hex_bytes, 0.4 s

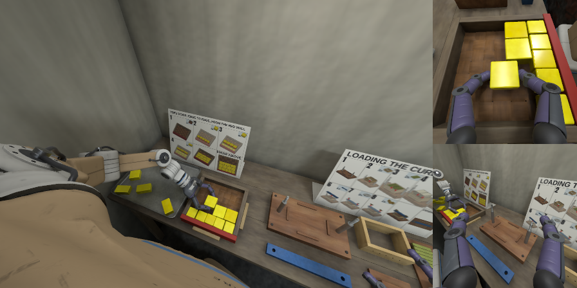R 418 470 59, -30 14 94, 95 1 30, 126, tips 0 -74 146, 0 74 147. L -29 694 325, 69 67 -27, -36 0 -93, 45, tips 0 30 146, 0 -31 146. Base. Head 33 45. Camera 730, 0 71 71, 100 0 0

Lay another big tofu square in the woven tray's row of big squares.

8027FB7FF80080080000080080080080080080081E8007DC7437DE732A5480088081A800749827800800800800800
